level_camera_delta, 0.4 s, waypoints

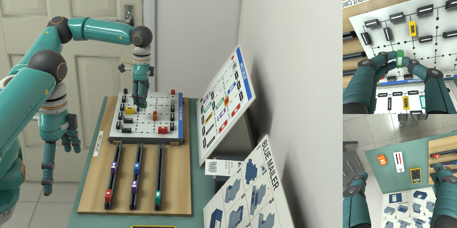R -229 626 809, 0 100 0, 16 0 99, 126, tips 0 -75 146, 12 74 147, -12 74 147. L -89 814 1426, -1 100 -5, 27 5 96, 7, tips 0 12 144, 12 -12 146, -12 -12 146. Base. Camera 931, 1 52 85, 100 -2 0

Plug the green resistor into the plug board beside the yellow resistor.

R500500500 L513505537498472500493t500474485i500523489m500523489 B500500500
